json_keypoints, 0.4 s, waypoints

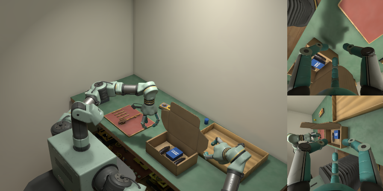R 547 -279 1041, 35 74 -58, -47 -39 -79, 44, tips 0 -31 147, 26 15 147, -26 15 147. L 554 181 921, 0 -1 -100, 30 95 -1, 44, tips 0 32 146, 25 -14 146, -25 -15 145. Base. Camera -423 -902 2016, 56 65 -52, 77 -64 2
{"right": {"points": [505.3, -367.9, 1110.2, 562.6, -266.7, 1066.5, 532.1, -291.8, 1015.7], "thumb": [0.0, -30.6, 147.0], "index": [25.9, 15.2, 146.9], "middle": [-25.7, 15.1, 146.8]}, "left": {"points": [553.5, 181.7, 1041.4, 563.4, 211.3, 921.2, 544.2, 150.4, 921.6], "thumb": [0.0, 31.8, 145.5], "index": [24.8, -14.1, 145.5], "middle": [-25.5, -14.8, 145.3]}, "base": [0.0, 0.0, 0.000]}

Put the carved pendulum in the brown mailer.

{"right": {"points": [505.5, -367.2, 1110.5, 562.8, -266.0, 1066.7, 532.2, -291.3, 1015.7], "index": [26.1, 15.4, 147.0], "middle": [-25.9, 15.3, 146.9]}, "left": {"points": [569.8, 317.9, 1021.3, 573.6, 345.4, 901.3, 566.8, 290.7, 901.3], "thumb": [0.0, 26.8, 146.2], "index": [21.1, -11.8, 146.5], "middle": [-21.8, -12.2, 146.3]}, "base": [-0.1, 0.0, 0.000]}
